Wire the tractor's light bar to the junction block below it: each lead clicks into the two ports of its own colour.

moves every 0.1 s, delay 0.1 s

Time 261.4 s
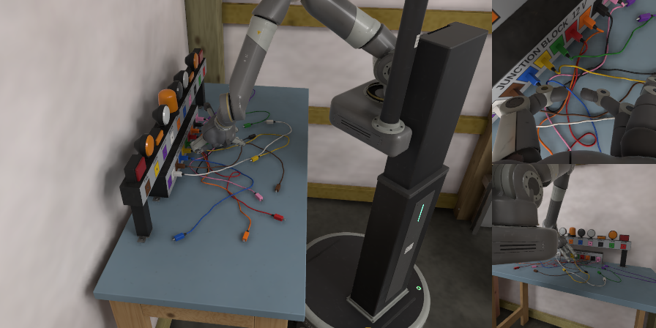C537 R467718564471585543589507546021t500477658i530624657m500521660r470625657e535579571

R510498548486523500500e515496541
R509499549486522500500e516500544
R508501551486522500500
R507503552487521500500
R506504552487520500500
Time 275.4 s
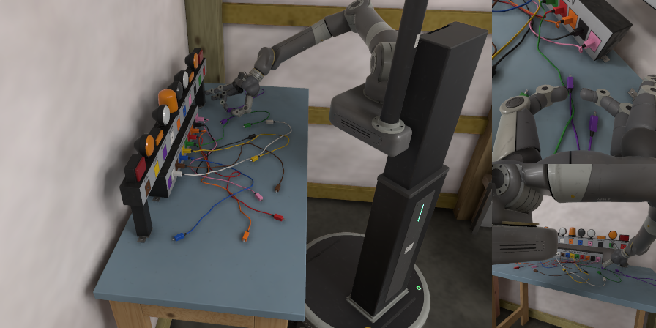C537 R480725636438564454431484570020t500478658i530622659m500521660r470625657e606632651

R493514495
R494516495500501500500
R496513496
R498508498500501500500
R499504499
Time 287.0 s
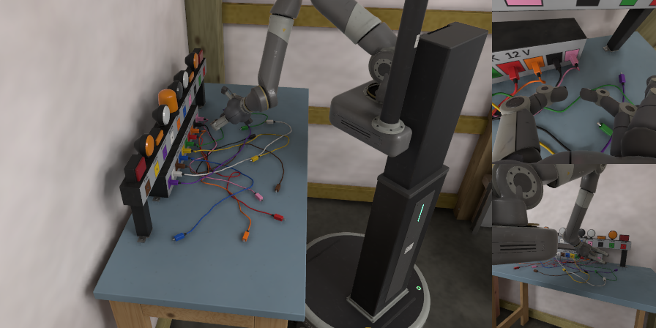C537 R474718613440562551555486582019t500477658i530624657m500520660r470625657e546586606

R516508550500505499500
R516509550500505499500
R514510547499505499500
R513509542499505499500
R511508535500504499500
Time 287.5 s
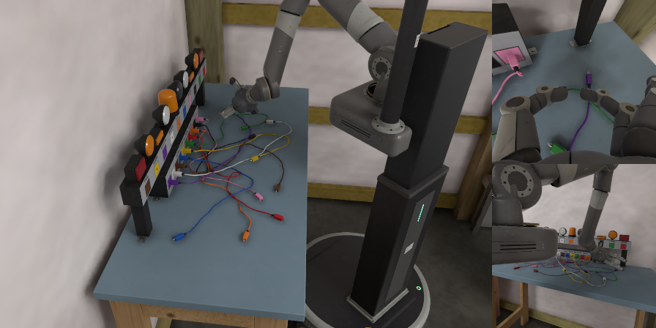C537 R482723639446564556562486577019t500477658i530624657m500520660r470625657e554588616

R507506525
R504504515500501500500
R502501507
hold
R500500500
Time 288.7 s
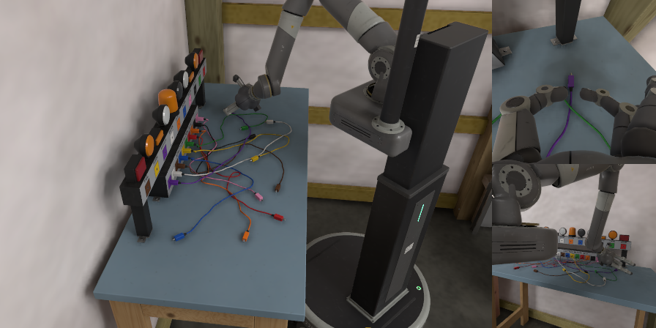C537 R484725647448564557564485575019t500477658i530624657m500520660r470625657e556590619

R497504502
R494508504
R493513505500501500500
R493514506
R496512504
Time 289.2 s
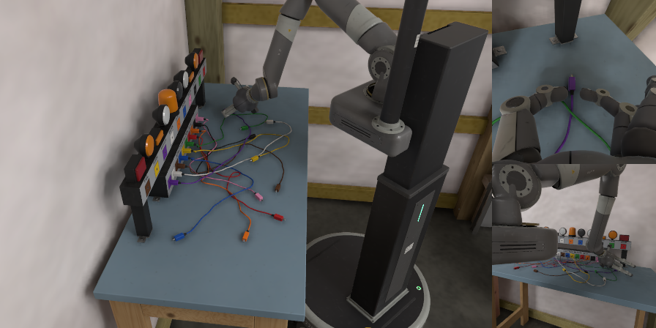C537 R481731649449564558565485575019t500477658i530624657m500520660r470625657e553595620

R498507502
R499503500
R500501500
R500501500
Rt500499500
R500501500501500499500t500504500m500496500
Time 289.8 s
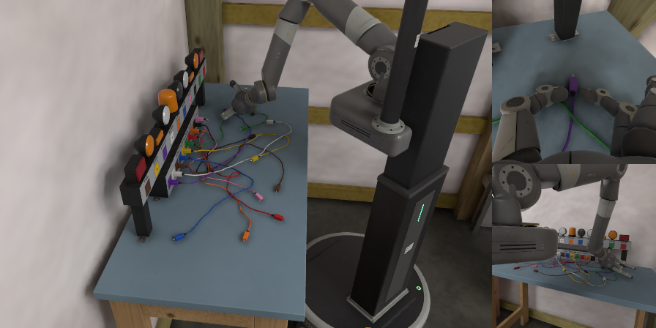C537 R481732650448564557565485575019t500478658i530624657m500520660r470625657e553597621

hold
Rt500505500m500495500
Rt500504500m500495500
Rt500504500m500495500
Rt500504500m500495500
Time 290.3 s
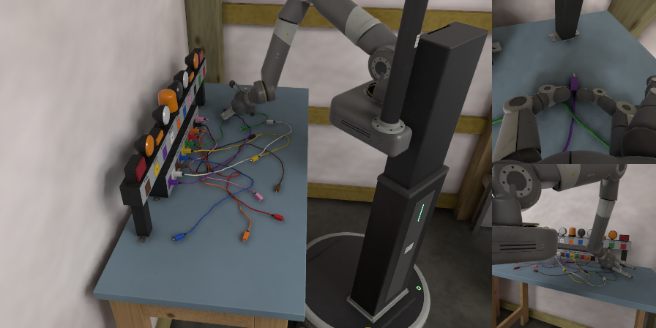C537 R481732650449564558565485575008t500482658i530624657m500514660r470625657e552597621

Rt500504500m500495500
Rt500501499m500498499
Rt500505496i500496504m500491495r500497502
Rt500509494i500493506m500486491r500493506
R500500501t500510494i500493506m500484490r500492507
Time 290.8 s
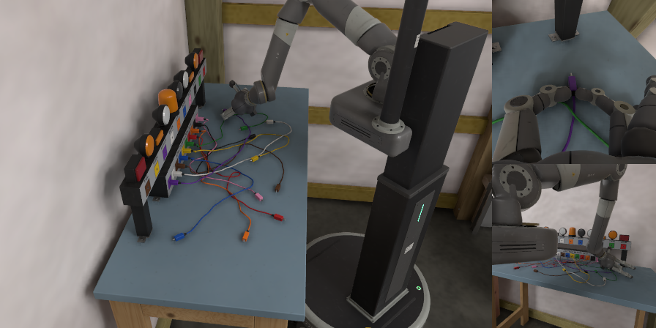C537 R481732650449564558565484575006t500483658i530622659m500512660r470622660e552597621

R500497501500499500500i500492506r500492506
R501492501500498500500i500492506m500484491r500492506
R501485500500496500500i500492506r500492506
R500480499500493500500t500511494i500492505r500492505
R500482500500493500500i500492505r500492505
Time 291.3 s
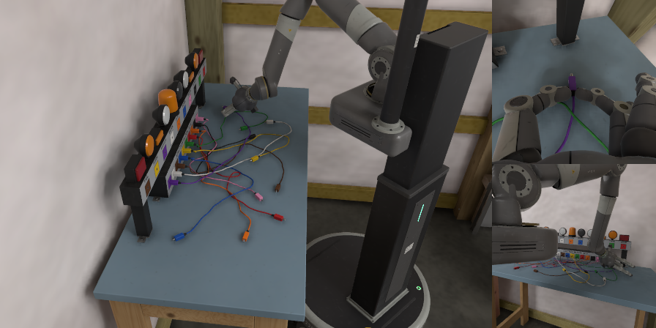C537 R481727650445564554560484579006t500483658i530610668m500512660r470610669e556592621

R500487501500494500500i500492505
R500494500i500492505r500494503
Ri500492505r500494503
hold
Rr500494503
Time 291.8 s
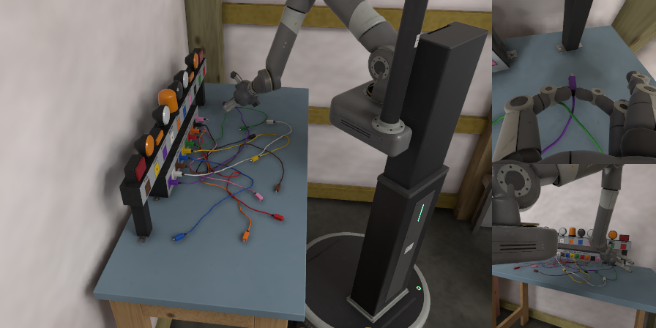C537 R481723650442564551555484582006t500483659i530599675m500512661r470601674e559588621

R500499500
R499498495
R497497488500499500500i500501499r500497501
R494494478
R492492469500498500500
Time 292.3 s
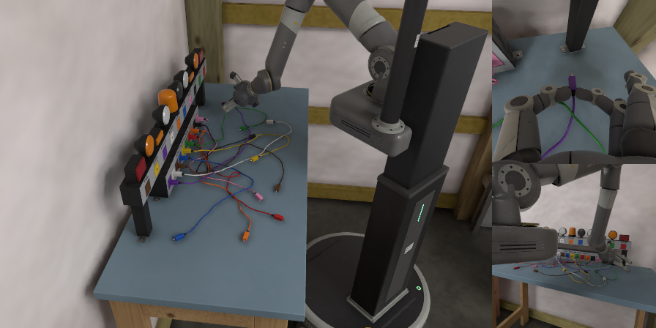C537 R479722644442564551555485582006t500483659i530598675m500512661r470595676e558587618

R490489459500497500500i500498500m500483490
R488488453500498500500
R487488451501498500500i500497501e486492479
R487488450500497500500e487492478
R488488450500497500500e486491475
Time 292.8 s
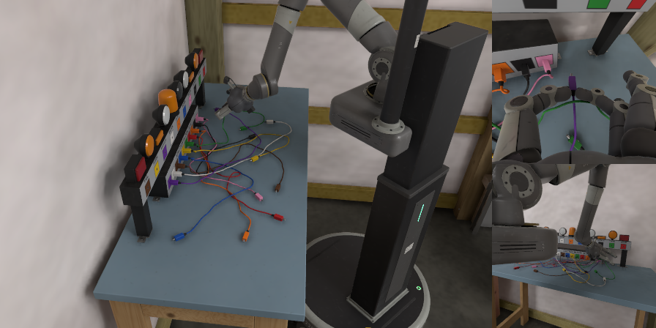C537 R473715619439564548550484585006t500483659i530596676m500512661r470595676e551582607

R487487449500497500500
R486488449500497500500
R487489449500498500500
R489489450500498500500
R489488449500497500500
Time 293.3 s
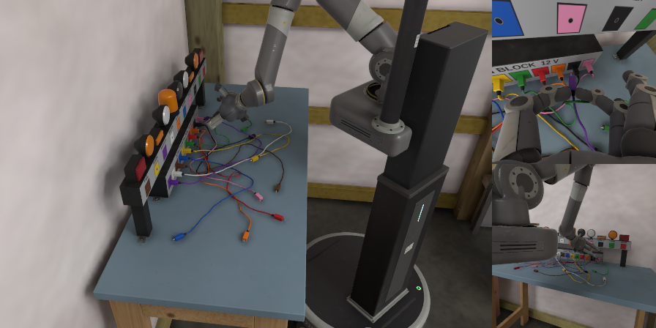C537 R466708590437563545546484587006t500483659i530595676m500512661r470595676e544578591

R490489449500497500500e490497476
R490489449500497500500
R491488450500497500500
R492488449500497500500
R493488448500497500500
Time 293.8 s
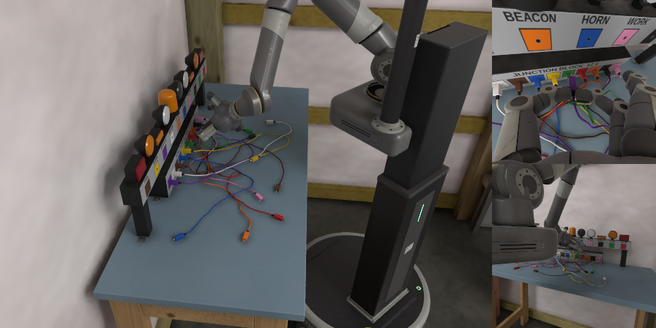C537 R461702561434563541541484590006t500483659i530595676m500512661r470595676e539576576

R494487448500497500500e494499475
R495486449500497500500e495500477
R495486450500497500500
R494486450500497501500
R493486451500496501500
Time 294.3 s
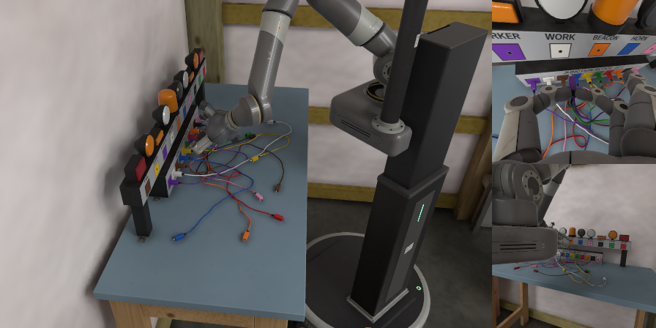C537 R458694532432563538536484592006t500483659i530595676m500512661r470595676e536575562

R491489457500495500500
R489492466499494500500
R487497477499493500500e495507499
R487500486500494500500e494508504
R489502495500495500500
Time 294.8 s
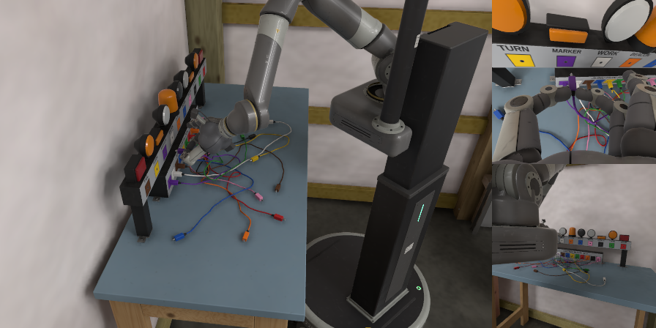C537 R452691515429563530526484595006t500483659i530595676m500512661r470595676e534578556

R492503499500496500500
hold
R499500501499499501500
hold
hold
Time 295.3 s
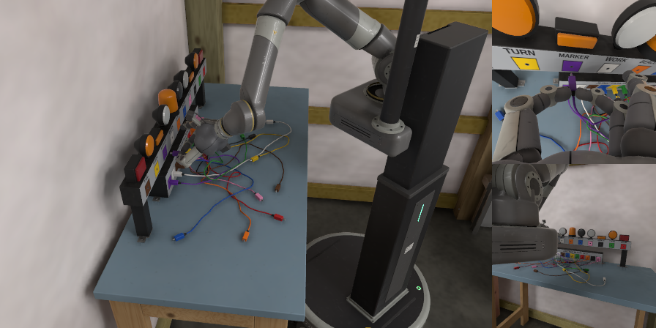C537 R449692515427563527522485596006t500483659i530595676m500512661r470595676e533579558

R499500501
R496500501500501499500
R493500501
R491500501
R492500502501499503500
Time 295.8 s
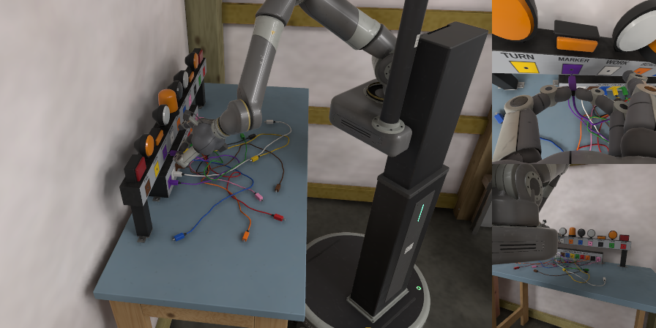C537 R447692515428564528523484596006t500483659i530595676m500512661r470595676e532580558

R493499502502498506500
R496500500502498507500
R498500500501498507500
R498501500501499505500
hold
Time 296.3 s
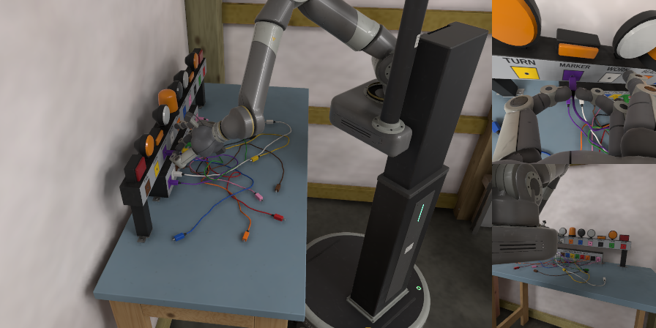C537 R445692515421555527522484596006t500483659i530595676m500512660r470595676e531582556

hold
hold
hold
R497500501t500514492m500479487
R495500502500499500500t500515491m500478486
R492501503
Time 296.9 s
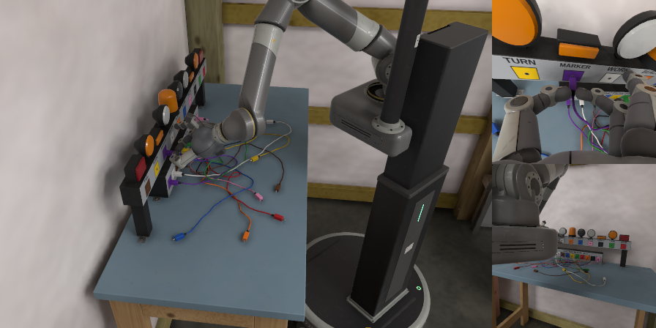C537 R444692515420554527521484596005t500483659i530595676m500512660r470595676e531582556

R490501504i500499500
R489502504500499500500
R490502503
R490502504
hold
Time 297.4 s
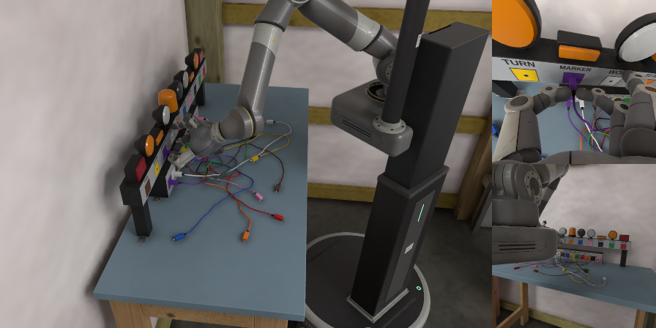C537 R443692516420554525520484597006t500484658i530594676m500513660r470595676e530583557

hold
R495501502t500507496m500487494
R500500501t500501500m500499500
R501500500t500498500m500501500
R501499500t500497500m500503500
R504496499t500496500m500505500
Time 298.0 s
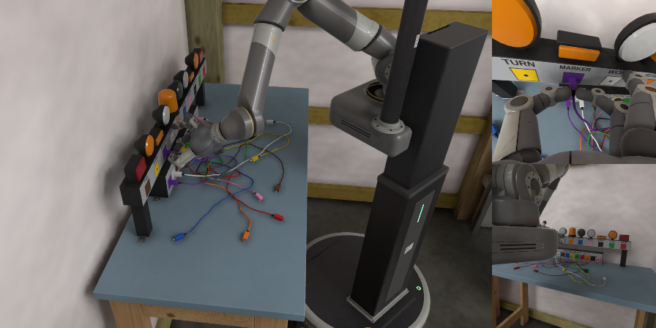C537 R443692516420554525520484597007t500483658i530594676m500513660r470595676e531582557

R508492499500501499500t500493500i500509496m500507500r500509496
R515486498499504497500t500496500i500519490r500519490
R520482500498509494500i500518490r500523486
R523488510496514491500i500516490r500519487e513484500
R524497520494517491500i500513490r500511491e510488505
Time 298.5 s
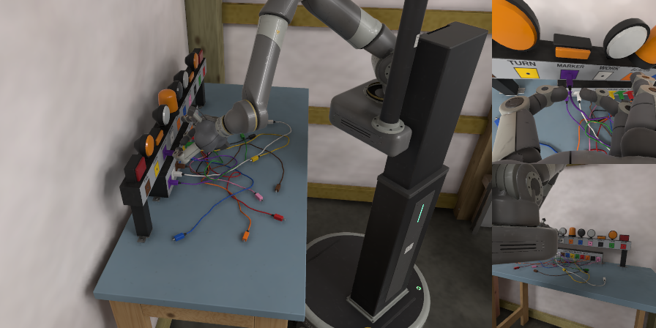C537 R450686516426559531528485595019t500477658i530611667m500520660r470613666e537574556

R524507533494519492500i500511492r500508493e507492508
R524515540494519494500i500508494e504496512
R523521543493519494500
R522525544492520494500i500501499
R520528542492520493500r500501499
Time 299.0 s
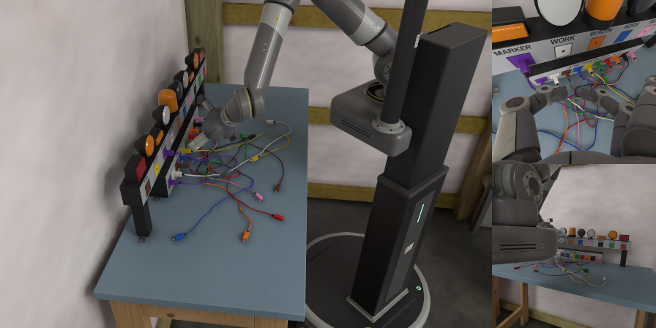C537 R464693536448573545558491581020t500477658i530624657m500520660r470624658e539572563

R519530540491520492500
R517530540490520491500i500502498e496512528
R517529542490519491500e497514534
R518527543489518491500
R519524543488517491500
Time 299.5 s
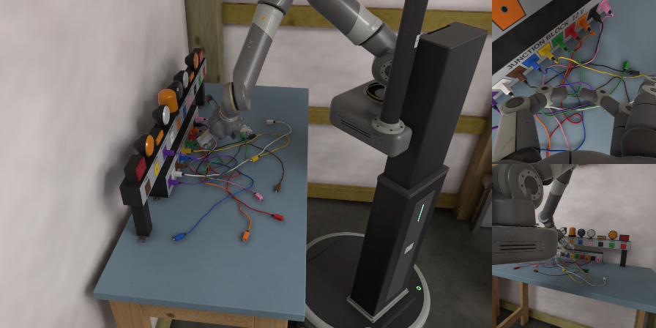C537 R475710559478587544583493555020t500477658i530622659m500520660r470624657e538578579

R520520545488515491500
R520517546488514491500
R520514547489513492500e517512546
R522513547489511493500e520513546
R521511546490510494500e522512542
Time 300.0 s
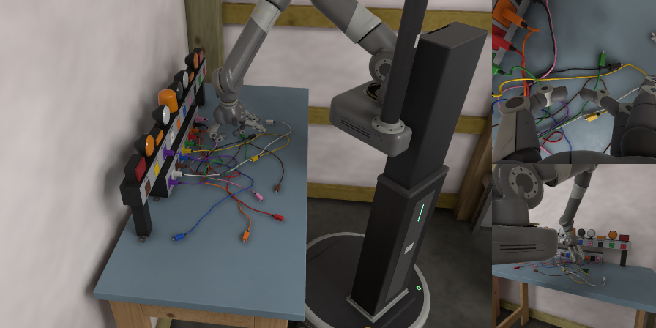C537 R486720584504596526594488532020t500477658i530622659m500520660r470624657e546584603

R520510543491509495500
R515507532493507496500
R509504520496504497500
R504502508
R501501502500501500500
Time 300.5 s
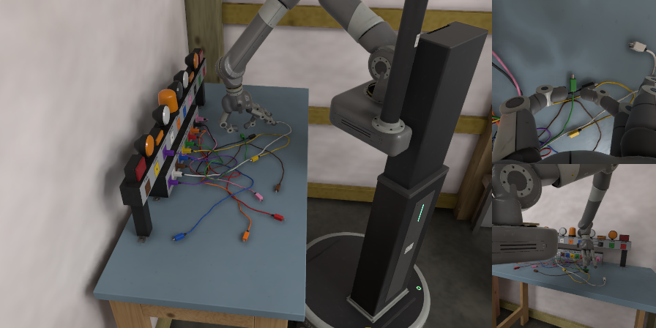C537 R495725602514598512596484522020t500477658i530622659m500520660r470624657e553589616

hold
hold
R500504501498499499500m500499500
R499509502495499499500t500503499i500501499m500496499r500498502
R499514503494499499500t500501500i500502498m500499500r500501500
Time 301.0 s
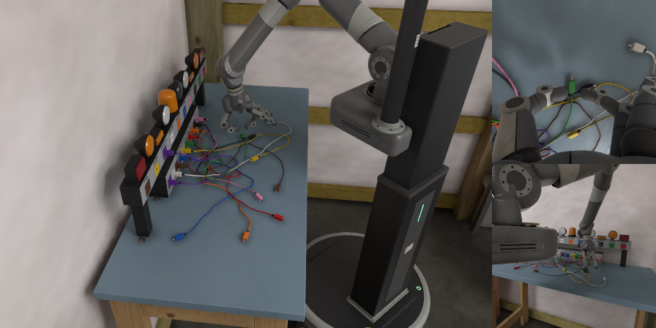C537 R495726602514598510596484522019t500477658i530622659m500520660r470624657e554591618

R500517503494499499500t500502499m500497499r500499501
R500514501496499499500t500501500i500504496m500501500r500501499
R500508500
Rr500501499
Ri500505496
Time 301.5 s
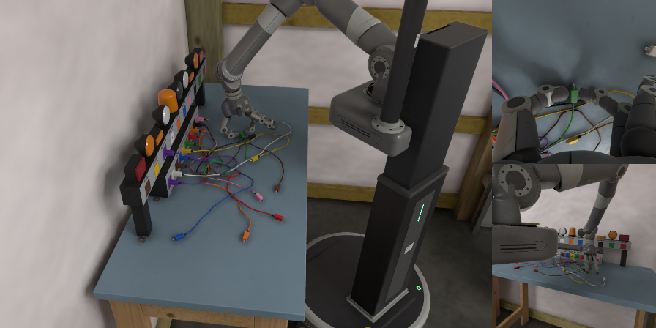C537 R494733603516599503596484525016t500479658i530622660m500519660r470624657e553598622

R500500500
Ri500503497
Rt500504500m500496500
Rt500505500m500495500
hold
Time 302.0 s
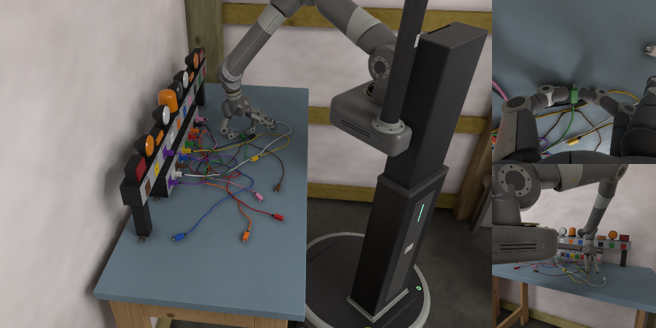C537 R494733603516599503596484525014t500480658i530625657m500518660r470625657e553598622

Rt500504500m500495500
Rt500500499i500499501m500498499
Rt500503497i500495505m500493496r500495504
Rt500506495i500493506m500487492r500493506
Rt500508495i500493506m500486492r500493506
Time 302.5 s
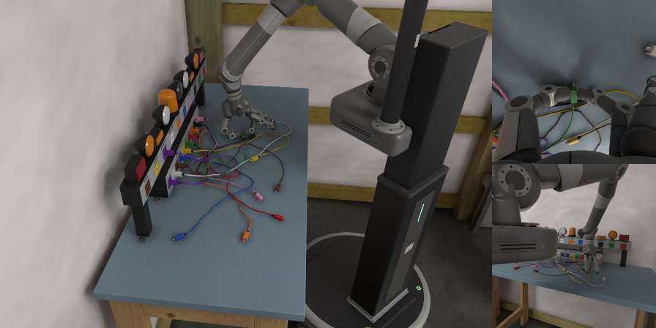C537 R494733603516599503596484525008t500483658i530623658m500514659r470623658e553598622

R500499500t500509495i500492506m500486493r500492506
R500496500i500492506r500492506
R500492500500498500500i500492506r500492506
R500485500500495500500t500510495i500492505r500492505
R500480500500493500500i500492505r500492505
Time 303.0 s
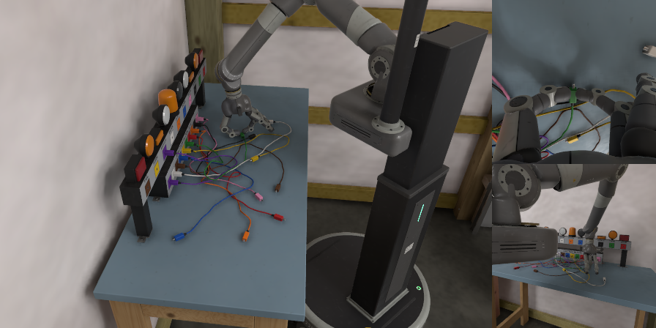C537 R494730603516599503595484527007t500483658i530611668m500513659r470611667e554595621

R500482500500493500500i500492505r500492505
R501488500500495500500i500492505m500486493r500492505
R500494500500497500500i500493504r500492504
hold
hold
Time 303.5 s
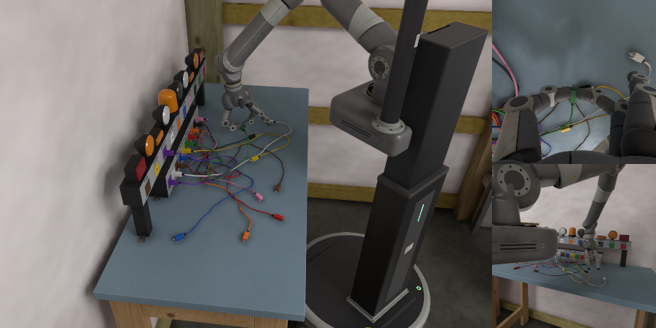C537 R494723603515599505592484536006t500483658i530600674m500513659r470599674e557591621

R500500500t500510494r500496501
hold
hold
R503498507500499500500
R505497515500497500500
R508496527501494500500e515501512
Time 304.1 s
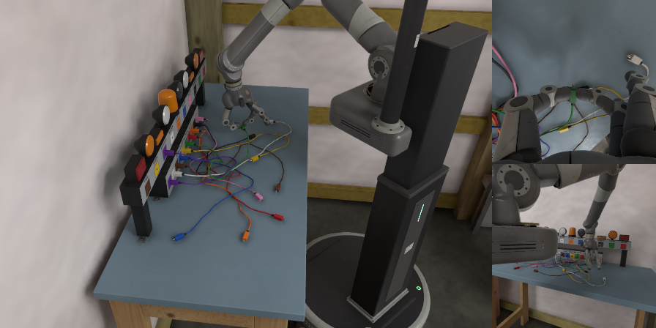C537 R495723606515599505591484538006t500483658i530599675m500513659r470594676e559591622

R508497536502491501500
R501505537502488501500
R491512532502486501500
R485519521502485502500
R484522512503486502500
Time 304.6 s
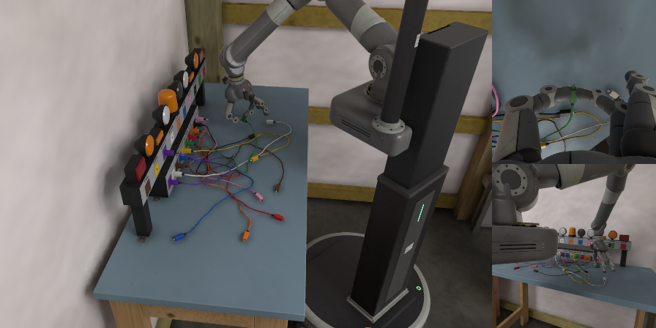C537 R493727623511599512580484558006t500483658i530599675m500513659r470594676e563598629

R490518504502490502500
R495512500501493501500
R499505499501496501500
R500501499
hold
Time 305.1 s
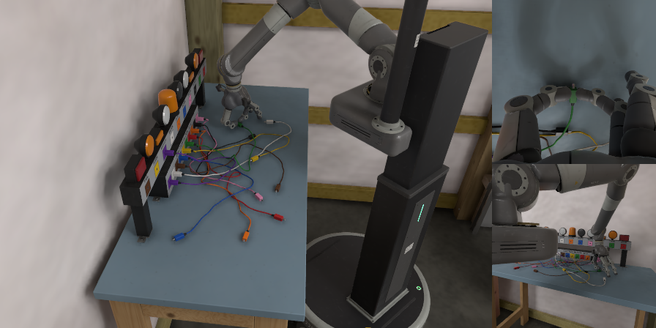C537 R490732624508599515573484567006t500483658i530599675m500513659r470594676e560602629

hold
hold
Rt500507496i500499500m500490495
Rt500502499m500497499
Rt500499500i500501500m500501500
Rt500497500i500501500m500502500
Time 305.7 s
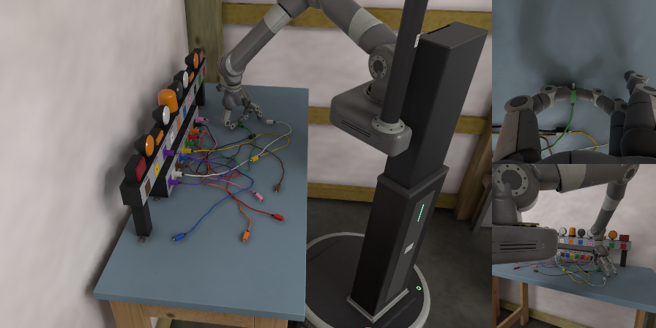C537 R490732624507599515573484567008t500483658i530598675m500514660r470594676e560602629

Rt500496500m500503500
Rt500495500i500501499m500504500r500502499
Rt500496500i500513492m500505500r500516492
Ri500515491r500519490
Ri500516489r500522487
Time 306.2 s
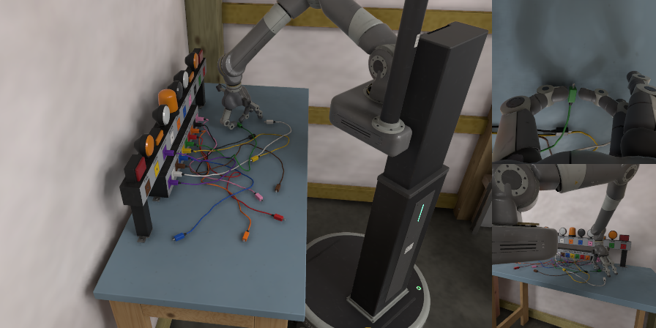C537 R490732624507599515573484567018t500478658i530609670m500519660r470606670e560602629

Ri500513491r500517488
Ri500510492m500501500r500512491
R500497500i500508493
R501494500502500501500i500505496r500503497
R504490497505501504500r500502499
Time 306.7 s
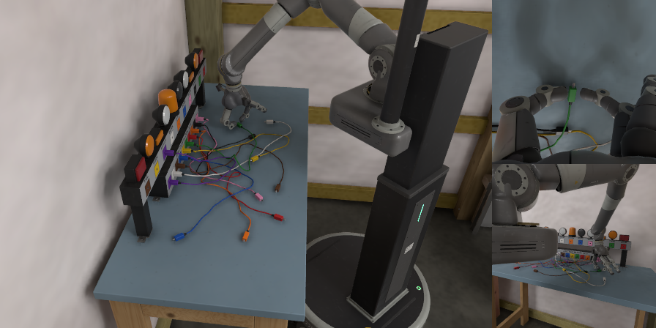C537 R490731624507598516573484566020t500477658i530623658m500520660r470623658e561600629

R508487494508501507500
R511487492511501509500e504470485
R511488492513501510500e501472482
R509492493510500508500e499479484
R506495495506500505500
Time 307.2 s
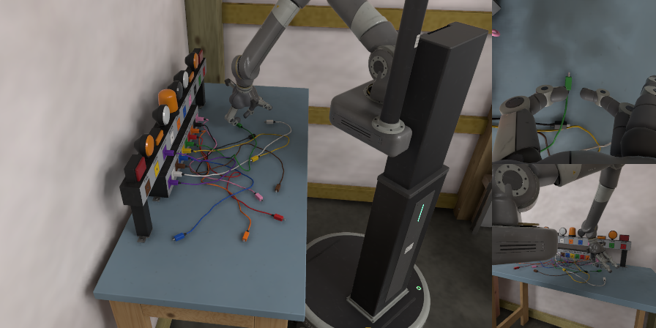C537 R495725621492594534576484562020t500477658i530624657m500521660r470624657e562586621

R503498498503501503500
R501499500
hold
hold
R504499505501499502500t500499500m500501500
R509498510502498505500
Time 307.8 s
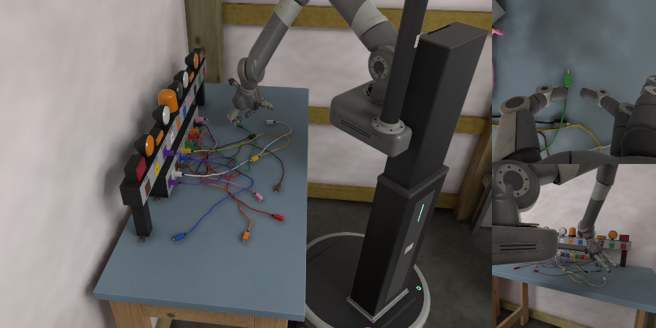C537 R496724621489592537577485562020t500477658i530624657m500521660r470624657e563584620

R515496516504497509500e522494511
R520494519507498513500e530498518
R519494514510501515500e520503514
R514495506513504515500e503509508
R503498495515507512500e477517499
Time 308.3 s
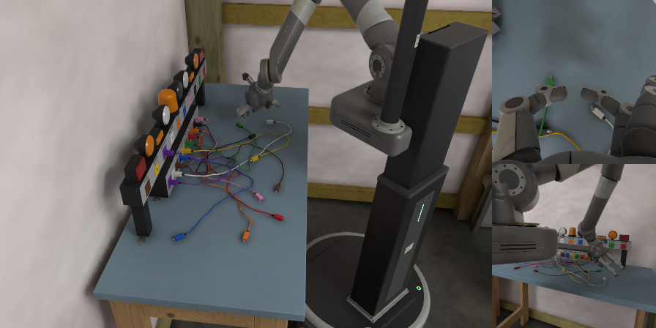C537 R505721629470582548579493561022t500476658i530624657m500521660r470624657e572584626

R492502484515511507500e450524484
R484505477515514503500e436527472
R479508474512515499500e436528463
R478509476508514497500e447524463
R483507482505510496500e465517472
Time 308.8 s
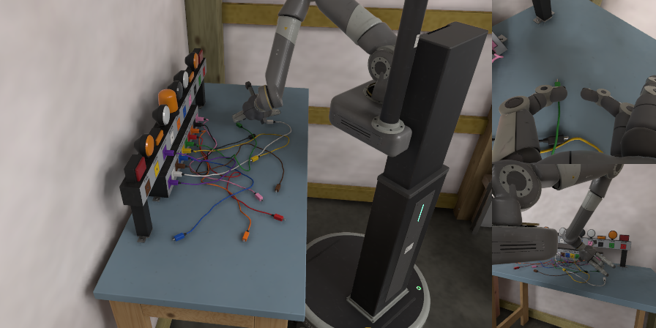C537 R498723620477565572591488540022t500476658i530624657m500522660r470624657e544597612

R490504489502506497500e481510483
R496501495e492504492
R499500499500501500500e498502499
hold
hold
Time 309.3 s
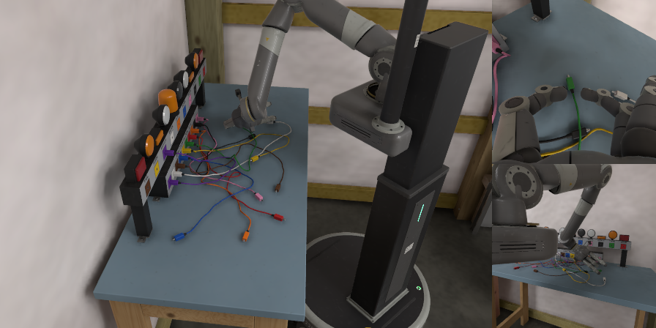C537 R495725616485564576593484532022t500476658i530624657m500522660r470624657e539600608

R499504503
R498509507
R498514509
R498516509
R498513506
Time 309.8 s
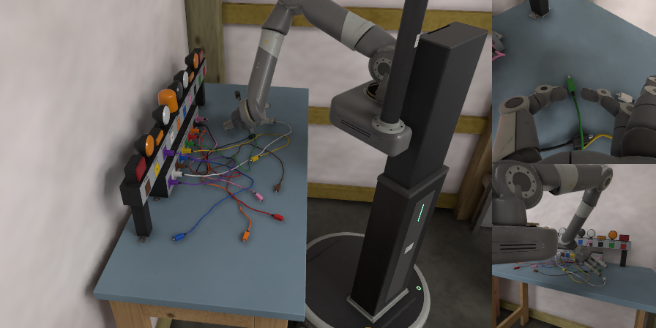C537 R494729619485564576593484532022t500476658i530624657m500522660r470624657e538604610

R499508503
hold
hold
Rt500505500m500496500
R500501500m500495500
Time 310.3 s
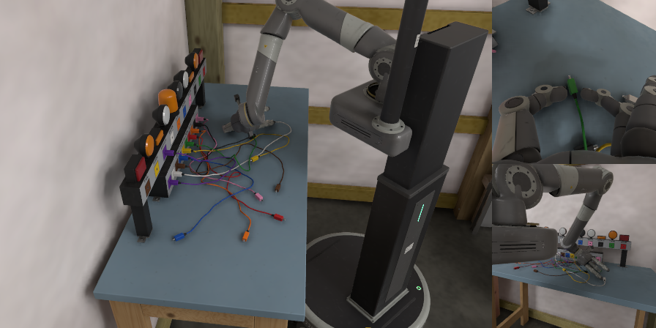C537 R493732620485564576593484532021t500477658i530624657m500521660r470624657e538606610

Rt500505500m500495500
Rt500504500m500495500
Rt500503500m500495500
Rt500503500m500495500
Rt500501500m500499500
